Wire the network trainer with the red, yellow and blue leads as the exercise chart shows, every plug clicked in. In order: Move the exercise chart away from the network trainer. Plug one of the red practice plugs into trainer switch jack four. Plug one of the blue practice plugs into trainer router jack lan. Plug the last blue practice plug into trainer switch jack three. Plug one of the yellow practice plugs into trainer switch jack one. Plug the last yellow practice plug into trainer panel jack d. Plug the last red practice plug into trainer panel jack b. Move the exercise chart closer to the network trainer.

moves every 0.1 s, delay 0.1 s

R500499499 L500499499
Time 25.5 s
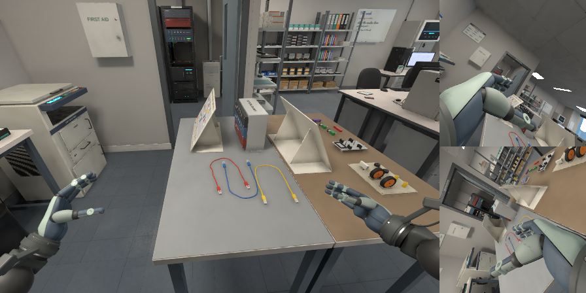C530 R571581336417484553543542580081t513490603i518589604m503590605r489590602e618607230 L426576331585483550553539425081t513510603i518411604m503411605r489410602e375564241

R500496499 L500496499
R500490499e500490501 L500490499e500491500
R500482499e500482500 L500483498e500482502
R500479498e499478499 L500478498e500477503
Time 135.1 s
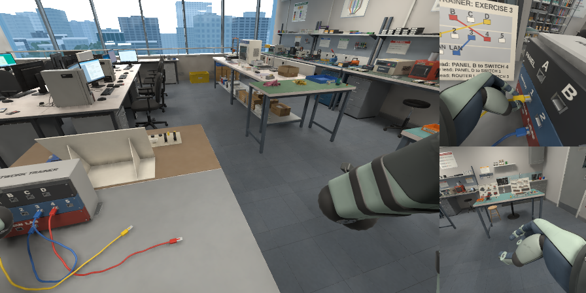C530 R598594343518557580598500478019t513517604i513561605m505536562r492534556e556513276 L329624348474558578590485541002t510470604i513449605m505462553r491464547e397555274

L501501500516505512500t504491497i502510497
L501501501516505512500
L502500501517504512500
L502500501517504512500i501510497
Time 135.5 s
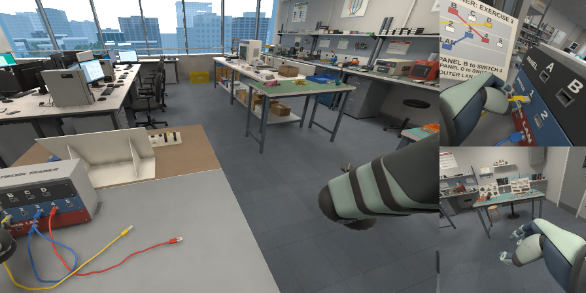C530 R598594343518557580598500478019t513517604i513561605m505536562r492534556e557513277 L330624348472535589594491533002t511470604i513449605m505462553r491464546e395558273

L502500501517505511500t503492498
L501499501513504509500
hold
hold
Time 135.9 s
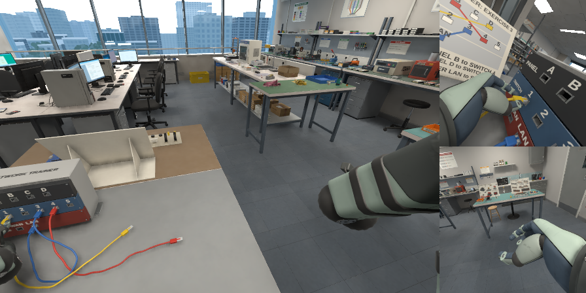C530 R599594343518557580598500478019t513517604i513561605m505536562r492534556e557513277 L330625348473512596596499527002t511470604i513448605m505462553r491464546e394566274

hold
L502496502502500500500t503484494i503518493m500500501r500501502
L501496503502500499500t505473487i506528486
L501496505t506467482i507534480r500500501
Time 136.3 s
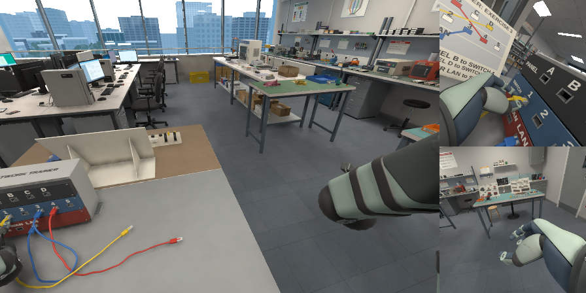C530 R599594343518557580598500478019t513517604i513561605m505536562r492534556e557513277 L330625348473510596596499527002t511470604i513449605m505462553r491464547e394567274

L501496508e505505506
L501497510501501500500m500500499
L501497512
L501497512
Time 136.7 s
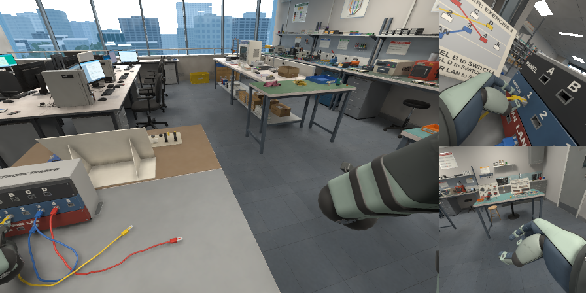C530 R598594343518557580598500478019t513517604i513561605m505536562r492534556e556513277 L329625350473510596596498527000t510468603i513449605m505462553r491464547e394567276

L501497513
hold
hold
L501498512503501495500
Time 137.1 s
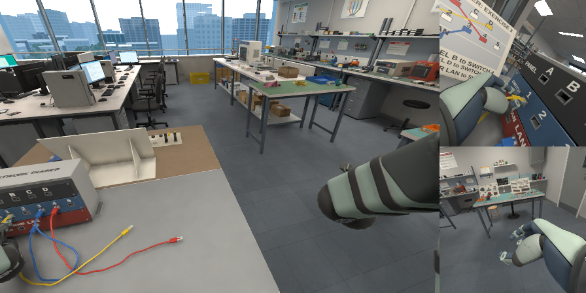C530 R598594344518557580598500478019t513517604i513561605m505536562r492534556e556513278 L329624351473510596596498527000t509468603i513449605m505462553r491464547e394568277

L501498512504501491500
L501498511503501493500
L502497510
L502499511
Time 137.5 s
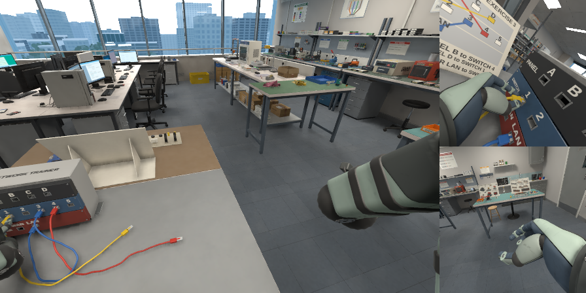C530 R598594344518557580598500478019t513517604i513561605m505536562r492534556e556513278 L329624352474510596596489527000t508468603i514449605m505462553r491464547e393567276

hold
L502499512
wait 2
L502498507
L503499503
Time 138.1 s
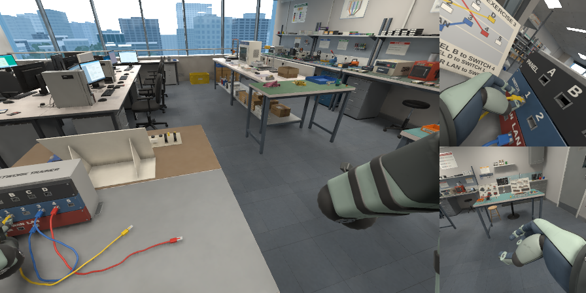C530 R598594344518557580598500478019t513517604i513561605m505536562r492534556e556513278 L329625352474510596596489527000t508468603i514449605m505462553r491464547e393567276

L503499500
L503498499
L503498499
hold
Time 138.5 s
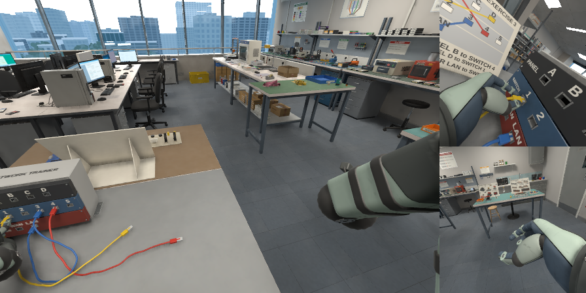C530 R598594343518557580598500478019t513517604i513561605m505536562r492534556e557513277 L329624350474509596596488527000t508468603i514449605m505462553r491464547e393565274

hold
L503498499
L504498498
hold
L503499497
